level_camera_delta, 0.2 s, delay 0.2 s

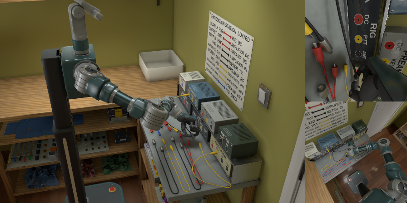R 201 968 1266, 22 64 -74, 93 9 36, 6, tips 19 31 107, 18 59 109, 7 45 63, -10 43 56, -22 41 51. Base. Camera 1031, -1 51 86, 100 1 0

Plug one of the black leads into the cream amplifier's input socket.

R503498434506452498494t500508496i502490495m500500500r500500500l500500500 B500500500
